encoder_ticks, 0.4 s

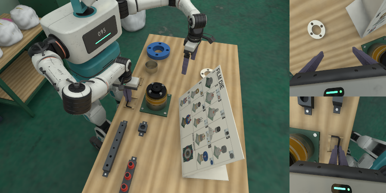R joints 95 18 -110 124 -96 72 -5, 291 -40 19, 0 0 -100, -93 -35 0, 6. L joints 93 53 -88 97 -88 94 -130, 480 281 128, 0 0 -100, 10 -100 0, 124. Torso joints 387. Base. Camera 734 -472 824, -37 49 -79, 82 58 -3
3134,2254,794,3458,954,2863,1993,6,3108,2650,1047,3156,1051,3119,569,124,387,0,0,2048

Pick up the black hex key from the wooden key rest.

3170,2267,843,3453,1038,2898,1973,0,3107,2650,1047,3155,1051,3119,569,124,387,0,0,2048
